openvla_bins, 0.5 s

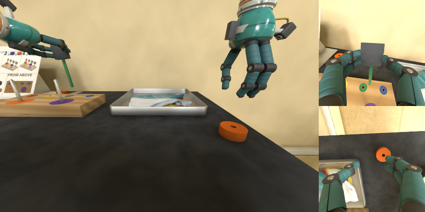R 188 -48 264, -1 94 35, 0 35 -94, 61, tips 0 -39 146, 12 39 147, -12 39 147. L -378 -205 394, 0 -11 99, 99 -12 -1, 44, tips 0 31 146, 12 -30 147, -12 -31 147. Base. Head 0 20. Camera 156, 0 -94 -34

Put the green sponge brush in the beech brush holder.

128 128 128 128 128 128 123 128 128 128 128 128 128 128 128 128 124 136 125 139 125 147 60 128 128 128 128 128 128 128 128 128 128 128 128 128 128
